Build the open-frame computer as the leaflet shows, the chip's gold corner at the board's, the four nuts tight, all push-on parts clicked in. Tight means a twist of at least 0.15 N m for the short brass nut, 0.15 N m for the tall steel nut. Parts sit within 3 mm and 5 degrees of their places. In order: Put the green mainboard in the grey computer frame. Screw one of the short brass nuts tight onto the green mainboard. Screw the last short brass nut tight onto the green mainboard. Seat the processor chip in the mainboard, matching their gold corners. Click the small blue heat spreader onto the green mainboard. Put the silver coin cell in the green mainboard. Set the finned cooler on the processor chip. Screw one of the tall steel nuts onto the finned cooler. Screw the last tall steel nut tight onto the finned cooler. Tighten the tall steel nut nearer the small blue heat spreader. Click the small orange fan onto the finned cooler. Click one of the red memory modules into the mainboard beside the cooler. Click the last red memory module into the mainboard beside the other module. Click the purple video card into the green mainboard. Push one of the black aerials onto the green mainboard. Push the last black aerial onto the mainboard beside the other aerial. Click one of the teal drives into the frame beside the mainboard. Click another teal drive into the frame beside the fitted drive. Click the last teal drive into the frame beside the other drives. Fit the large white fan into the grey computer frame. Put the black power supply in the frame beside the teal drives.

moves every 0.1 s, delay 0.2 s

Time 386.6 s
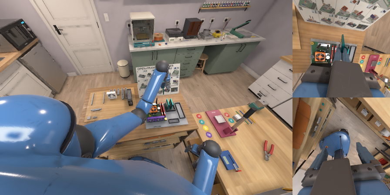C552 R579691273500600500582500442094e546654204 L538640382517595525598480510006e491629314 E520552

L545505482493501502500
L534516485491501505500
L522526489489501509500
L512532493489500510500
L506536495491500508500
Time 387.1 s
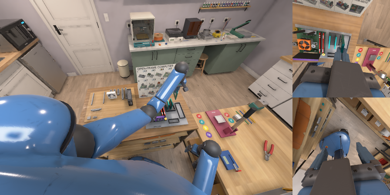C552 R579691273500600500582500442094e545654204 L559646374508599509599491511006e504618315 E520552

L505539496495500504500
L505539497
L504529498
L502517499
L501507499
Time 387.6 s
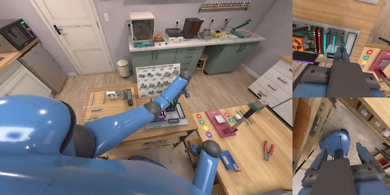C552 R579691273500600500582500442094e545654204 L563667372500600500599500511006e507615315 E520552

L500502500
hold
hold
L499502500
L499505500
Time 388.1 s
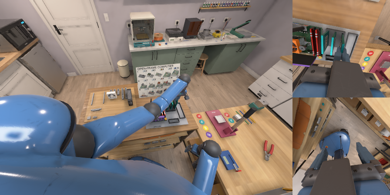C552 R579691273500600500582500442094e545654204 L563668372500600500599500511006e507616315 E520552

L500506500
L500504500
L500503500
L500503500
L500503500
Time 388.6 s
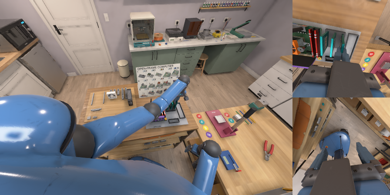C552 R579691273500600500582500442094e545654204 L563671372500600500599500511006e507616315 E520552

L500503500
hold
hold
L500500500
hold
hold
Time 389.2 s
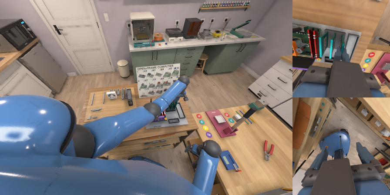C552 R579691273500600500582500442094e545654204 L563673372500600500599500511006e507616315 E520552

L500503500
L499507500
L500508500
L500508499
L500508499
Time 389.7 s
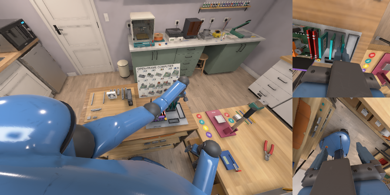C552 R579691273500600500582500442094e545654204 L563675372500600500599500511006e507616315 E520552

L500508500
L500510500
L499512500
L499512500
L499511500
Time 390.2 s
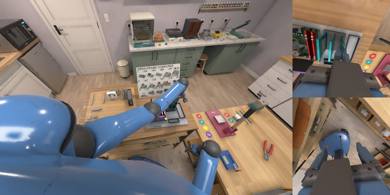C552 R580691274500600500582500442094e546654205 L563677373500600501599499511006e508615316 E520552

L499506500
L499501500
L500497500
L500495499
L500494500
hold
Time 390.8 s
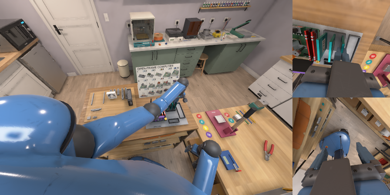C552 R579691273500600500582500442094e545654204 L562677371500600500599500511006e506616314 E520552

hold
hold
hold
L500497500
L500500500500500500511
hold
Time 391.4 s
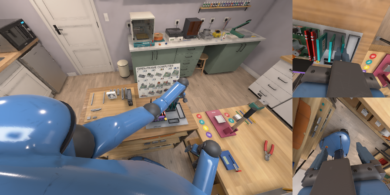C552 R579691273500600500582500442094e545654204 L563677372500600500599500511006e507616314 E520552

hold
hold
hold
hold
hold
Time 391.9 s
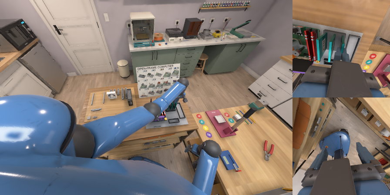C552 R580691273500600500582500442094e546654204 L563677372500600500599500511006e507616315 E520552

hold
L499501499
hold
hold
hold
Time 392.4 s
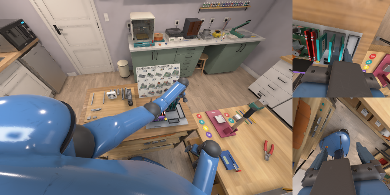C552 R580691273500600500582500442094e546654204 L563677372500600500599500511017e507616315 E520552

hold
L500494499
L499486500
L498477501500501500500
L494471501500502500521
L481474503500506500500
L467481506500510500500
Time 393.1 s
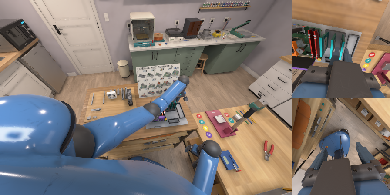C552 R579691273500600500582500442094e545654204 L561667372500600501600500510017e506616315 E520552

L457487509501513499500
L451490511503515498500
L450493512506515497500
L452495512508514497500
L451497511508515499500
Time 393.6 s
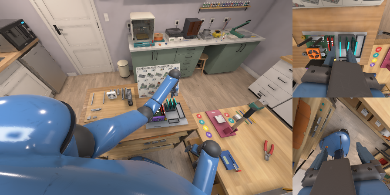C552 R580691273500600500582500442094e546654204 L541660376504600504599497488038e492629313 E520552

L449499512507515500500
L448501512505515502500
L448503511504515503500
R500500500 L448504511503515504500
L448505511502515505500
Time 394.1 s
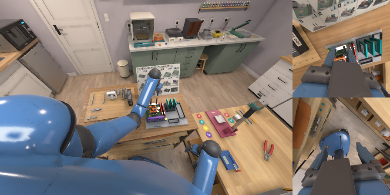C552 R580691273500600500582500442094e545654204 L513659383508598515591499459038e476638310 E520552

L449505510501515505500
L449505509501515505500
L448505510500515505500
L448505510499515505500
L449505510499515505500
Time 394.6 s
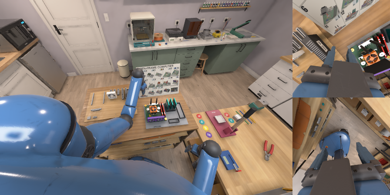C552 R580691273500600500582500442094e545654204 L481662389504599516573508432038e464641310 E520552

L449505510498515505500
L448505509497515505500
L448505509496515504500
L449505509495516503500
L449505508494516502500
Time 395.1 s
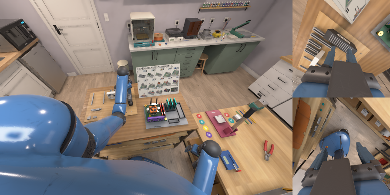C552 R580691273500600500582500442094e545654204 L455665394501599511552509415038e453638315 E520552

L449505508494515501500
L450505509494515501500
L453505508497514501500
L459506507499512500500
L473507505500508500500
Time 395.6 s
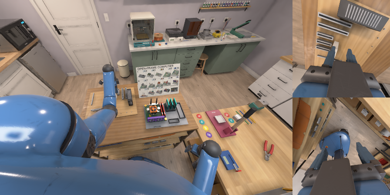C552 R580691273500600500582500442094e546654204 L426668399500600500524500403038e440629324 E520552

L486507503501505501500
L496505501
hold
hold
hold
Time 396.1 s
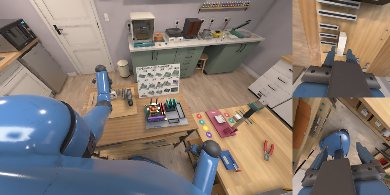C552 R580691273500600500582500442094e546654204 L416672401500600500513500401038e436627325 E520552

L499506500
L499512500500499500500
L499517500
L500519500
L500517500
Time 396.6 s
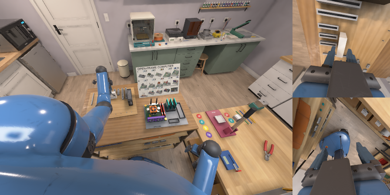C552 R580691273500600500582500442094e546654204 L416677401500600500514500401038e437628325 E520552

L500513500
L500507500
hold
hold
L500499500500500500462
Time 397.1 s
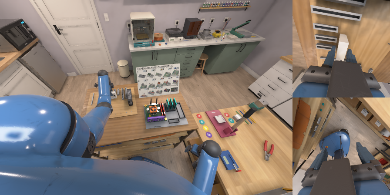C552 R580691273500600500582500442094e546654204 L416683401500600500514500401038e437628324 E520552

hold
hold
hold
hold
hold
hold
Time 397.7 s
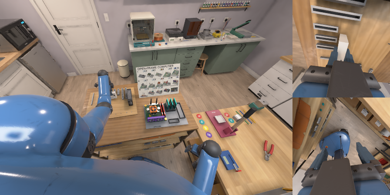C552 R580691273500600500582500442094e546654204 L416683401500600500514500401024e437628324 E520552

hold
L500493500
L500485500
L501474499
L504466498
L513466495503500501500
L524469491507500501500
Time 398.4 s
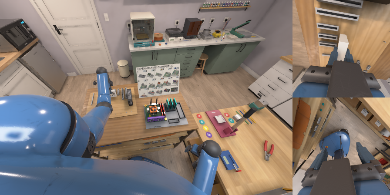C552 R580691273500600500582500442094e546654204 L416672401500600500514500401024e437628325 E520552

L535476486512500502500
L544481483515500502500
L548485481514500500500
L549485481512501499500
L549487481510501498500
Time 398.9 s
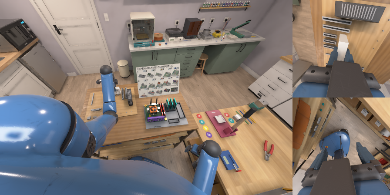C552 R580691273500600500582500442094e545654204 L436659394497597523514523404024e447641311 E520552

L550488480508501497500
L550489480507501495500
L551490480506501495500
L552490479505502495500
L551489478504502494500
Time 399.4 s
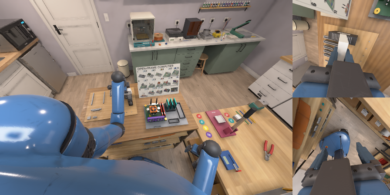C552 R580691273500600500582500442094e546654204 L467651381504592539514538409024e457648298 E520552

L551489478503502493500
L551490479503502493500
L551492478501502493500
L552493478499502493500
L552497477498502493500
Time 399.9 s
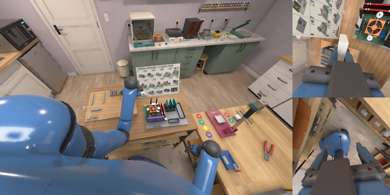C552 R580691273500600500582500442094e546654204 L495646369516589543516541410024e465650291 E520552

L552500477497502494500
L551504477496502495500
L551508477495502496500
L550511476493502497500
L549512476492502498500
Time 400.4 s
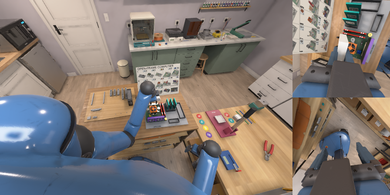C552 R580691273500600500582500442094e546654204 L524648356525590536516533407024e473650288 E520552

L549514476492501500500
L548515477492501501500
L544522478491501503500
L538529480490501506500
L528531484490501508500
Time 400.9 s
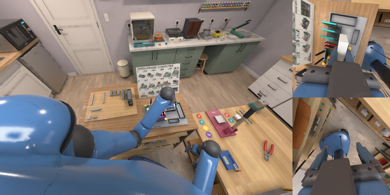C552 R580691273500600500582500442094e545654204 L548657345524595522514519403024e484646288 E520552

L519530488491501510500
L513528490491500511500
L509524492491500511500
L504516495493500508500
L500508498496500505500
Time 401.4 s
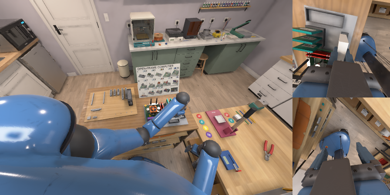C552 R580691273500600500582500442094e545654204 L558673338504600504511503401024e495641291 E520552

L499503499
hold
hold
L500502501
L501505502
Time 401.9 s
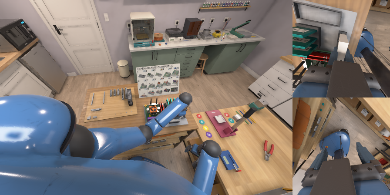C552 R580691273500600500582500442094e546654204 L559675337500600500511500401024e497639292 E520552

L501505501
L500504500
L500503500
L500503500
L500503500
